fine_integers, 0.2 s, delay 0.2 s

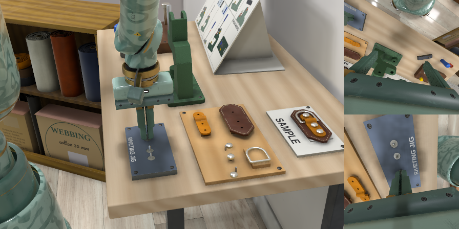R 359 -298 19, 0 0 -100, -97 25 0, 3. L 409 -51 233, 0 0 -100, 0 100 0, 110. Camera 124 -981 499, 34 78 -52, 91 -42 -4
35861,-29819,1891,-19174,24855,-20,273,40883,-5086,23320,30,-31406,-9,11000

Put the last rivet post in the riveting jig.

35829,-29870,1721,-19168,24854,-28,1273,40867,-5108,23331,28,-31413,-6,11000
